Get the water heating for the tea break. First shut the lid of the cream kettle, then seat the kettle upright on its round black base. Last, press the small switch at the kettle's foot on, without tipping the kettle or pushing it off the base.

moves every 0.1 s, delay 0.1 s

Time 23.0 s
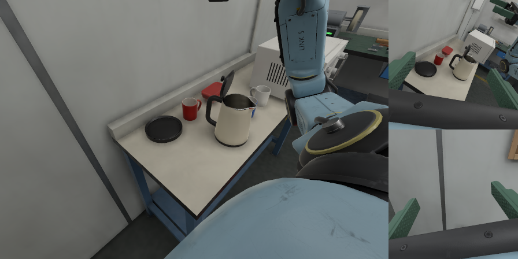C542 R485501355410506543541477588110e568564343 L425529284538510592592484464110e392583190

hold
R501503503499500499500
R503508507498500498500
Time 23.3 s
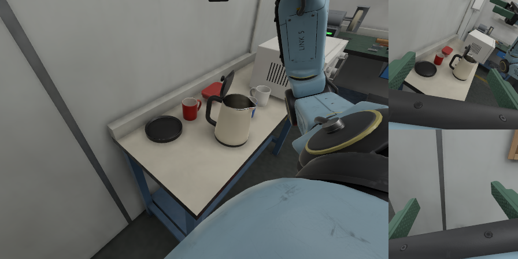C542 R485501355410506543540477589110e568564343 L425529284538510592592484464110e392583190

R506517515496500496500
R510527524494501493496
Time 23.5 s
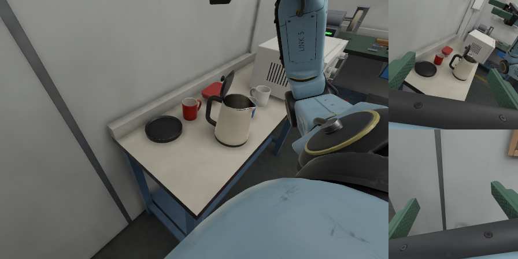C542 R486504357410509543540478589110e569565342 L425529284538510592592484464110e392583190

R513535532492502490500
R515540538490502488493
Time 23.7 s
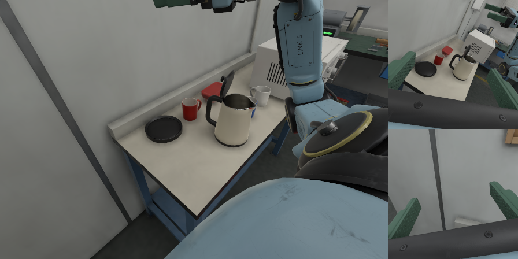C542 R489510363411517543540480590106e569568341 L425529284538510592592484464110e392583190

R516542540489502488500
R517544541489502487493
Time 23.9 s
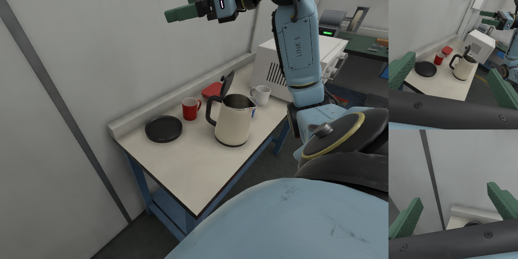C542 R492519372414528542539484591099e571570339 L425529284538510592592484464110e392583190

R517544541490503487500
R517542540490503488493e505498498
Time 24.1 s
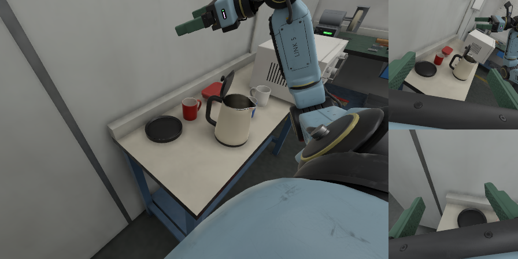C542 R496529381417539541539488591092e573571337 L425529284538510592592484464110e392583190

R518543540490503487500
R518543539490503487492
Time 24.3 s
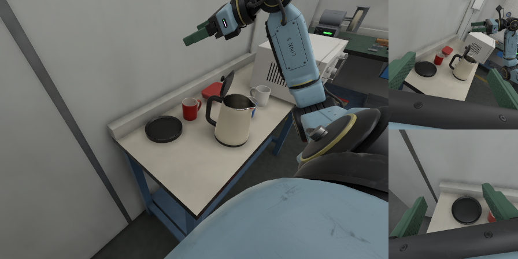C542 R500538390422549539540491591085e574571337 L425529284538510592592484464110e392583190

R518543539490504487500
R518543539491504487494
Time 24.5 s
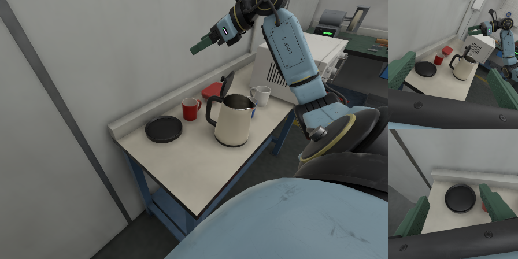C542 R503545396427557537541494591077e575569337 L425529284538510592592484464110e392583190

R519543537491504487500
R519544536491505487497
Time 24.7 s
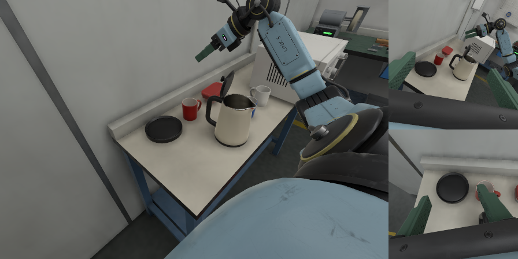C542 R508557407435569533543497590071e576566338 L425529284538510592592484464110e392583190

R518542532493504489500e490492509
R515538527495503491500
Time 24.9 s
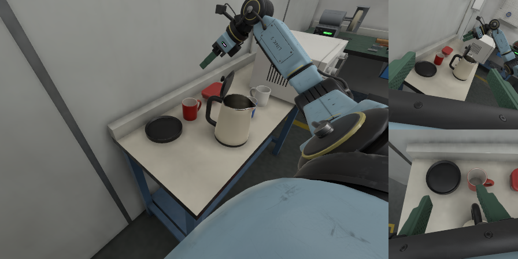C542 R512567414443576530546499589068e575562340 L425529284538510592592484464110e392583190

R511530519497503494500
R507520511498502496500
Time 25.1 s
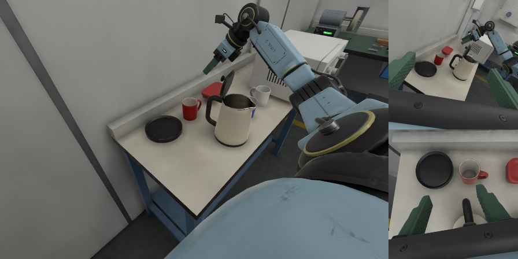C542 R515574419448581528548500588068e572561342 L425529284538511592592484464110e392583190

R504511505
hold
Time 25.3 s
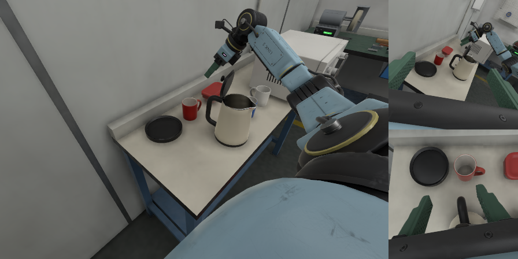C542 R517578421450582527548501587068e571561343 L425529284538511592592484464110e392583190

hold
hold
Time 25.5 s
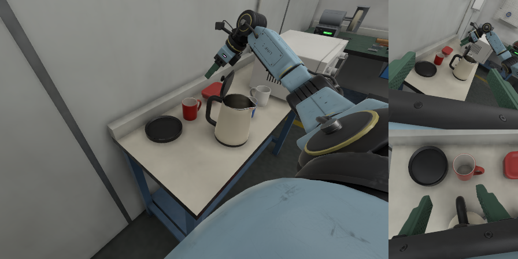C542 R517579422450582527549500587068e571561343 L425529284538510592592484464110e392583190

R506500496
R515502492501501501500
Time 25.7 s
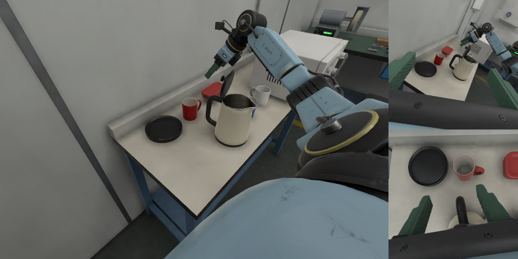C542 R517578421450582528549500587068e571561343 L425529284538510592592484464110e392583190

R525503488e524505485
R532503484500501500500e524509482
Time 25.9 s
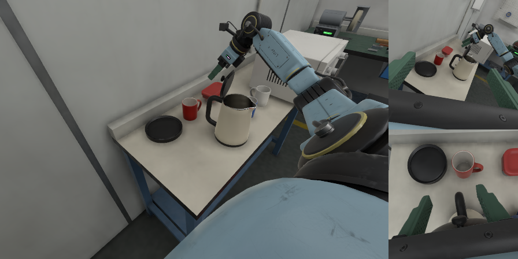C542 R521579419450581529549500587068e575562341 L425529284538510592592484464110e392583190

R531504483e519513482
R527507484499501500500
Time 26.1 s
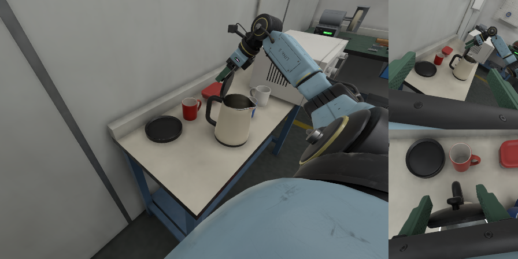C542 R528579415450581529550499587068e580563337 L425529284538510592592484464110e392583190

R520508489499500499500
R510510495498500497493
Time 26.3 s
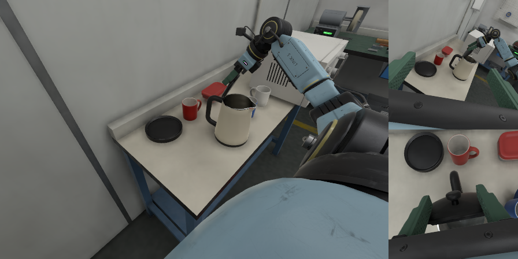C542 R533581412450582529550500586068e583567333 L425529284538510592592484464110e392583190

R493511504496500493500
R479512511494500491500
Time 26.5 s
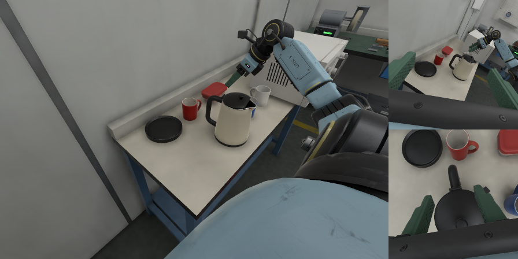C542 R534583412452583528550500586061e584568332 L425529284538510592592484464110e392583190

R474516514494500490495
R475527514494500489500
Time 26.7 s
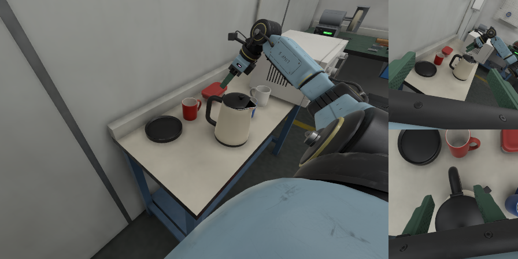C542 R529586415459588524550500586056e582563336 L425529284538510592592484464110e392583190

R479531512495500489500
R484526508497499492500
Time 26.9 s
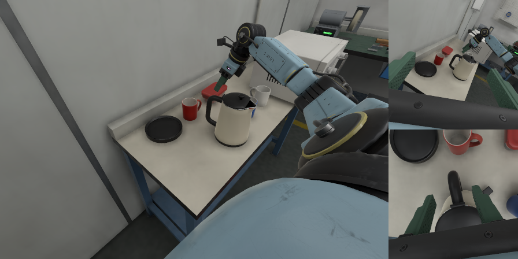C542 R524593418466592519550501586056e575560341 L425529284538510592592484464110e392583190

R491517503499499496500
hold
